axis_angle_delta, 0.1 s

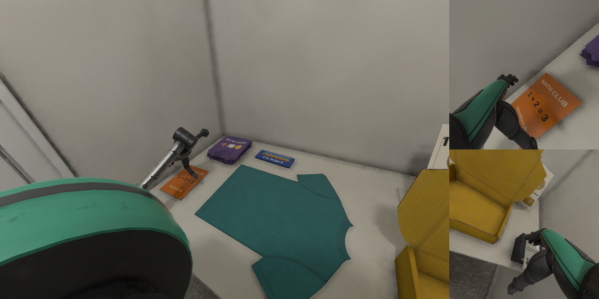R 322 -431 165, 0 -1 -100, 100 2 0, 96, tips 15 -12 123, 21 106 124, 4 106 125, -13 107 122, -28 104 102. L 326 632 64, -1 -1 -100, 16 -99 1, 96, tips 16 36 107, 21 -130 107, 4 -130 108, -13 -131 104, -30 -123 86. Base. Head 49 26. Camera 128 69 496, 52 68 -52, 74 -66 -11

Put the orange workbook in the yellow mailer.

right position: -0.6 -1.1 0.1; rotation: 0.09 -0.17 -0.98 0.8
left position: 0.2 1.1 -0.3; rotation: 0.06 -0.04 1.00 4.7; thumb: 0.0 0.0 0.0; index: 0.0 0.0 0.1; middle: 0.0 0.0 0.0; ring: 0.0 0.0 0.0; little: -0.1 -0.2 -0.3
base: 0.0 0.0 0.0
